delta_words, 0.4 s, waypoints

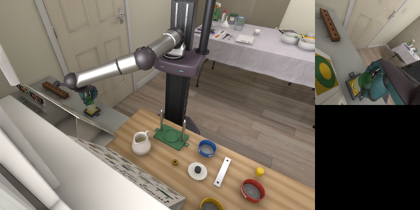R -408 676 817, -2 100 -1, 3 1 100, 45, tips 13 17 124, 21 76 125, 3 77 126, -13 70 122, -28 73 110. Base. Camera 771, 0 66 75, 100 0 0

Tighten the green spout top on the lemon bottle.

R right 3 down 2 away 1 cw 28 tipright 1 close 15t504531492i499482496m501489497r500500500l500500500 B500500500
